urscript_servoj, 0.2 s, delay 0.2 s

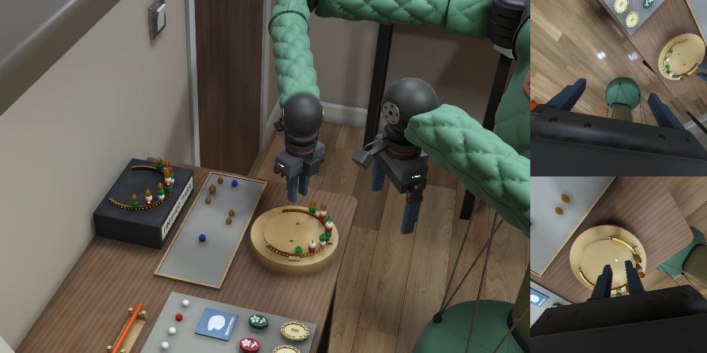R joints 85 42 -94 118 -97 85 -40, 660 -106 913, -1 0 -100, -90 -43 1, 24. L joints 99 55 -85 126 -79 97 -108, 607 206 1121, 0 0 -100, 0 -100 0, 110. Torso joints 661. Base. Camera 1145 1067 1948, -26 -74 -62, -95 31 3
servoj([1.4850, 0.7403, -1.6378, 2.0536, -1.6874, 1.4878, -0.6964]) # right
rq_move(199) # right
servoj([1.7281, 0.9578, -1.4851, 2.1939, -1.3782, 1.6898, -1.8903]) # left
rq_move(0) # left
set_torso([0.661])
set_base([0.000, 0.000, 0.0000])

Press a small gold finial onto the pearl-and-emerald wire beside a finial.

servoj([1.4545, 0.7328, -1.6446, 1.8598, -1.7071, 1.4426, -0.6567]) # right
servoj([1.7275, 0.9585, -1.4854, 2.1957, -1.3792, 1.6890, -1.8895]) # left
set_torso([0.662])
